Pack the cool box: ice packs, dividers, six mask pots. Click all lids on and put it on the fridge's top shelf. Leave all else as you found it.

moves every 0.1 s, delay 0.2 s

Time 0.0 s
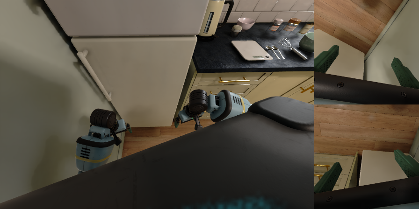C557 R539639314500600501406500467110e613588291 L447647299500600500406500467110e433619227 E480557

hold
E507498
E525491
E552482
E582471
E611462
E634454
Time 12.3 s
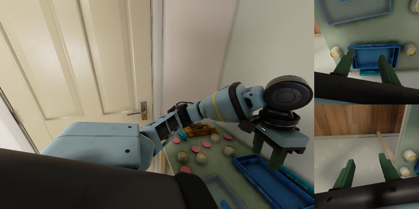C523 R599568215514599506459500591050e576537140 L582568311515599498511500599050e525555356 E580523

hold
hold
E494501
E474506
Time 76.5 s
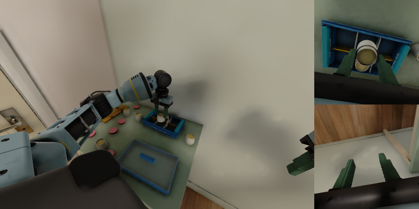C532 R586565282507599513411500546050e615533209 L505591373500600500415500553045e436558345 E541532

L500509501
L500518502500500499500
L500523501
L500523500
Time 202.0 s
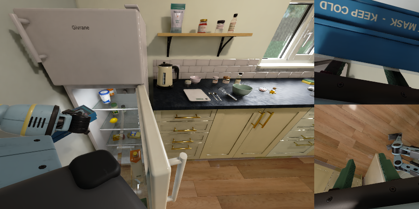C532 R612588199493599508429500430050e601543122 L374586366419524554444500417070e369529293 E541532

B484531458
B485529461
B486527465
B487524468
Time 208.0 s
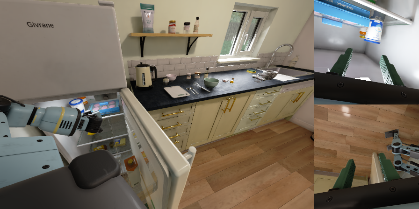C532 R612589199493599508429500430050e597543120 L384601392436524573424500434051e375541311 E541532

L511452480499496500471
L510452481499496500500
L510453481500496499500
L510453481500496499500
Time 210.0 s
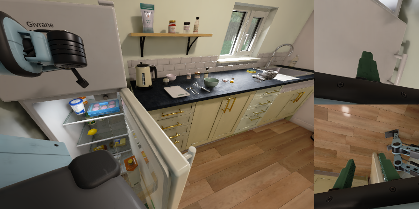C532 R612588199493599508429500430050e597543120 L401521358423530557440500420000e377501287 E541532

hold
B501498500
B503495501
B504491502
B505488503
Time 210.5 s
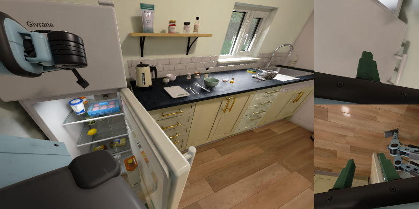C532 R612588198493599508429500430050e597543120 L401521358423530557440500420000e377502288 E541532

B507485503
B509483503
B510480504
B511477505
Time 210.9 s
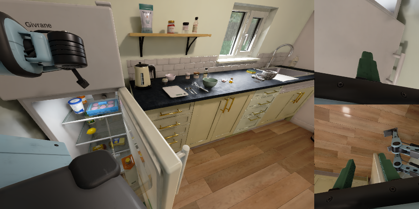C532 R612588199493599508429500430050e596543121 L401521358423530557440500420000e376502288 E541532

B513474505
B514471505
B515470506
B516468507
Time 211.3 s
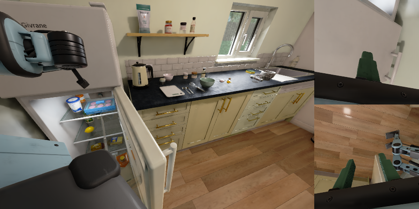C532 R612588199493599508429500430050e595543121 L401521358423530557440500420000e376502288 E541532

B516466507
B517465507
B518464507
B519462507
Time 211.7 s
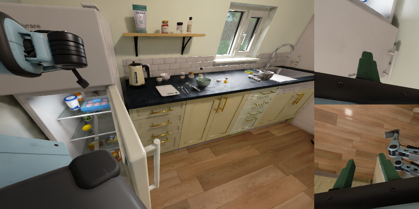C532 R612588198493599508429500430050e594543121 L401521358423530557440500420000e375502288 E541532

B519462507
B519462508
B519461508
B518461508
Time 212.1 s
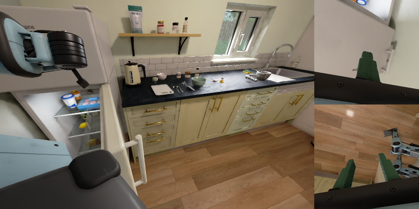C532 R612588199493599508429500430050e594543121 L401521358423530557440500420000e375502288 E541532

B518462507
B518463507
B518464507
B517465507
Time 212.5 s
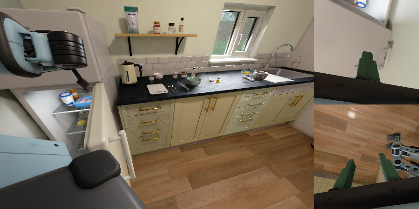C532 R612588199493599508429500430050e594543121 L401520358423530557440500420000e375502289 E541532

B516467507
B516469506
B515471506
B513473505
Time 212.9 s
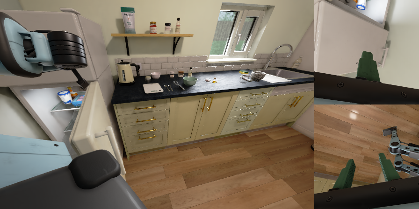C532 R612588199493599508429500430050e594543121 L401520358423530557440500420000e375502288 E541532

B512475505
B511477505
B510480504
B508483503
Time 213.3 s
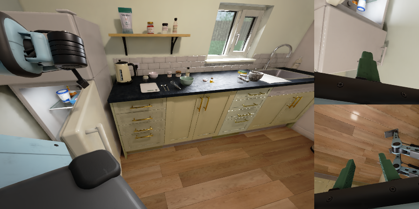C532 R612588199493599508429500430050e595543121 L401521358423530557440500420000e376502288 E541532

B506487502
B505490502
B504493502
hold
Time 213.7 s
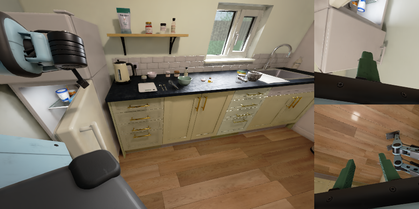C532 R612588199493599508429500430050e596543121 L401520358423530557440500420000e376502288 E541532

hold
hold
hold
hold
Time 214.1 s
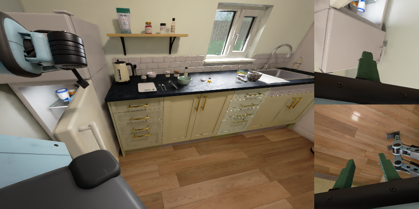C532 R612588199493599508429500430050e597543120 L401521358423530557440500420000e377502287 E541532

hold
hold
hold
L502513508501498501500e509490507
L505526518501496502500e521481516
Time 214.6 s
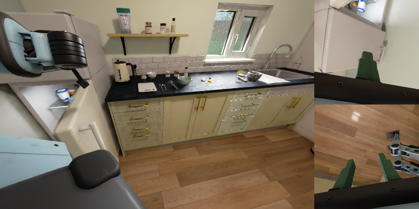C532 R612588199493599508429500430050e597543120 L401521358423530557440500420000e377502288 E541532

L507535525501495502500e531478526
L507541528501494502500e538480534
L507543529502494502500e537491542
L508543529502494502500e529510548
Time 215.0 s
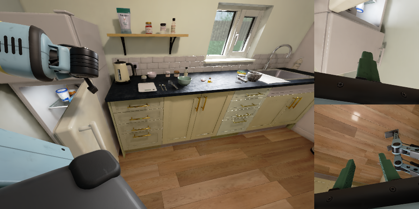C532 R612588199493599508429500430050e597543120 L403530365420527553445500417000e385495294 E541532

L508543529501494502500e523524549
L508544529501494503500e522530546
L508542528502494503500e524531541
L507541527501495503500
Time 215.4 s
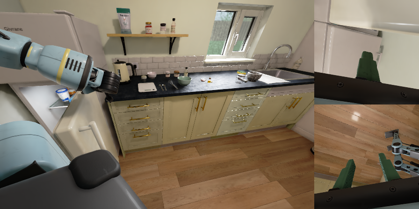C532 R612589199493599508429500430050e597543120 L406549378414523545454500411000e399498315 E541532

L502539522501495502500
L495535516501495502500e512528521
L487522504
L478508491
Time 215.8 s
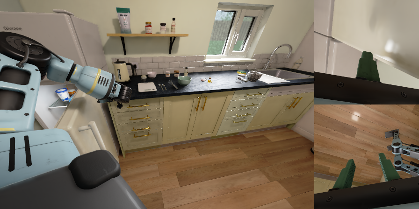C532 R612588198493599508429500430050e596543120 L408566389409518537463500407000e409511330 E541532

L471499484500502500500
L466498483500503500500e471491478
L459500483500503501500e477484476
L453499483500503501500e482479475
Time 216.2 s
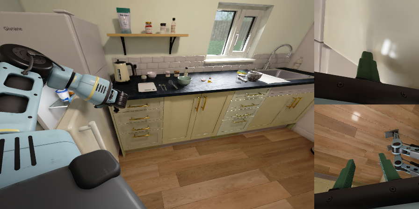C532 R612588198493599508429500430050e597543120 L400572387408517537463501407000e403515329 E541532

L452499487499503500500e489477477
L454499491499503500500e493478479
L457499495500504500500e496482482
L458499499500504500500e497486485
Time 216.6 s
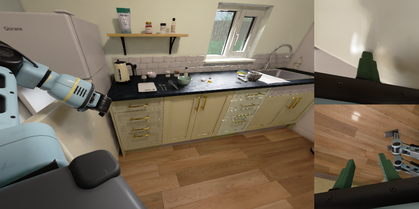C532 R612588199493599508429500430050e597543120 L382572382411517542457500410000e396507319 E541532

L457499503500504500500e497490488
L456499506500504500500e496494491
L456499509500504500500e495498493
L456499512500504500500e495501496
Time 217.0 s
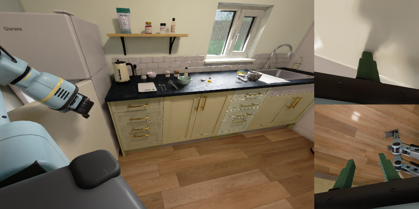C532 R612588199493599508429500430050e596543120 L363572381414517548451500413000e393501312 E541532

L458499515500504500500
L459499518500504501500
L461500521500504500500
L462500525500504500500
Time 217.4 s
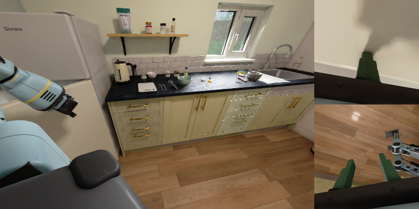C532 R612588199493599508429500430050e596543120 L345572386418517554445500417000e391501310 E541532

L464500528500504500500e494519508
L466500530500505500500e495521510
L469500533500505500500e493526511
L472499535501505500500e493530512
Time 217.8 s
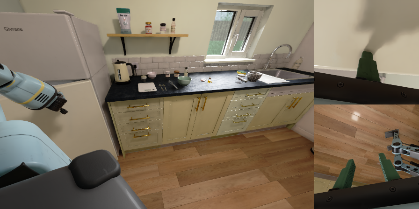C532 R612588199493599508429500430050e596543120 L329572397422517560439500420000e387508312 E541532

L476499537501505500500
L480500536500505501500
L485500530
L491500523500502500500
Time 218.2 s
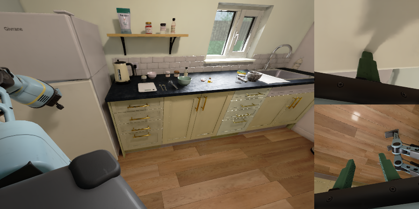C532 R612588199493599508429500430050e596543120 L317572411426517566434500425000e385520317 E541532

L494499518501503500500
L496499514
L504500502500501500500
L498500501500500500510
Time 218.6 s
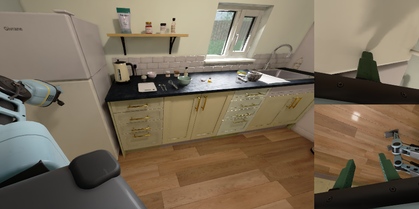C532 R612588199493599508429500430050e597543120 L312572422429516569430500428000e384534321 E541532

L499502501500500500505
hold
hold
L500501501
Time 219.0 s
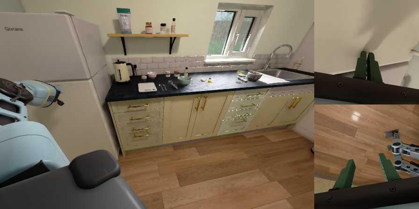C532 R612588199493599508429500430050e597543121 L312572422429516569430500429000e384535321 E541532

hold
hold
hold
hold
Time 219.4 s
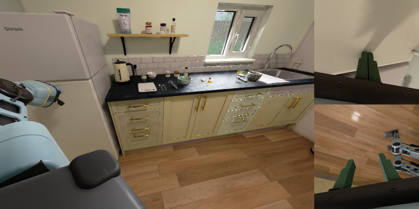C532 R612588199493599508429500430050e597543121 L312572422429516569430500428000e384535321 E541532

hold
hold
hold
hold
